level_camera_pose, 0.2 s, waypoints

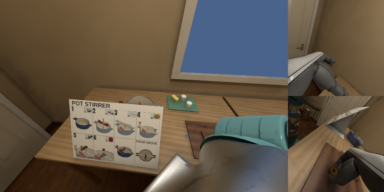R 379 537 225, 0 100 0, -93 0 37, 12, tips 15 28 124, 16 65 125, 6 44 69. L -431 31 179, 56 45 70, 77 3 -64, 96, tips 15 12 123, 21 -106 124, 4 -106 125. Base. Head -40 40. Camera 554, 0 64 76, 100 0 0
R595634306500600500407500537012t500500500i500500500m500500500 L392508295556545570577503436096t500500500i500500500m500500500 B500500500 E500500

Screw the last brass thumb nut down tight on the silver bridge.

R595634306500600500407500537000t501512497i501489497m500500498
